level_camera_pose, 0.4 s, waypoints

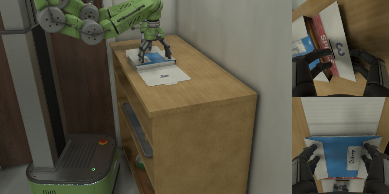R 18 506 1469, 0 100 1, -96 0 -29, 120, tips 18 -68 146, 18 68 147, -18 68 147, -18 -68 146. L -22 530 1647, -6 94 -33, 2 33 94, 36, tips 19 24 131, 18 -28 131, -18 -28 131, -18 28 131. Base. Camera 545, -2 44 90, 100 5 0
R505627617500600501404500471120t500500500i500500500m500500500r500500500 L495632662494594467502533594036t500500500i500500500m500500500r500500500 B500500500

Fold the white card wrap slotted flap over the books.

R504629617501600501404501471105t500502501i500494502m500498501r500501501 L497630660510595469480532592039t499503500r500499500
